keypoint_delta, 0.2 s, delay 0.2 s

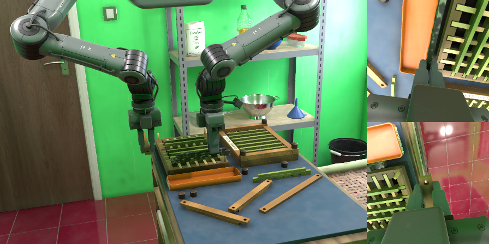R -139 479 1160, 0 100 0, -98 0 -21, 19. L 66 487 1150, 0 100 1, -21 -1 98, 7. Base. Camera 594, -2 33 95, 100 5 0

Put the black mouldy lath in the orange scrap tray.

R500500501481500495518500503 L506555474501500491498499504 B500500500
